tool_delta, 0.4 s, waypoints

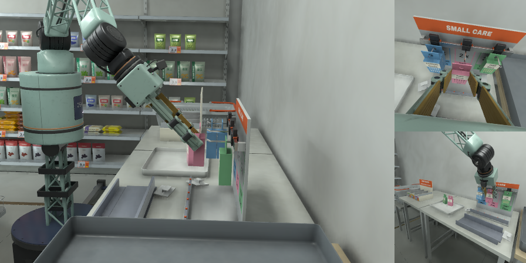R -6 246 994, 69 72 0, -1 2 -100, 53. Base. Camera 458, 0 22 97, 100 -2 0

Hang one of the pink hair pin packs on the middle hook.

R504507503497502501498 B500500500
